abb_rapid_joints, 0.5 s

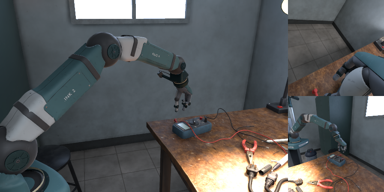R joints 15 48 64 41 8, 742 -157 77, -14 12 -98, 92 -36 -17, 20, tips 15 22 124, 15 71 125, 6 44 75. Torso joints 471. Camera -156 -484 485, 81 47 -35, 50 -86 0
MoveAbsJ [14.6,47.8,63.7,41.2,8.2], vmax, fine, tool0;
g_MoveTo 20.4;
Set_thumb [14.9,22.1,124.4];
Set_index [15.3,71.3,125.3];
Set_middle [6.5,43.6,74.5];
Set_torso [471.3];

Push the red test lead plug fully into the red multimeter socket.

MoveAbsJ [13.8,49.9,63.3,43.1,14.4], vmax, fine, tool0;
g_MoveTo 20.8;
Set_thumb [14.6,21.7,124.3];
Set_index [15.1,71.4,125.2];
Set_middle [6.4,43.7,74.7];
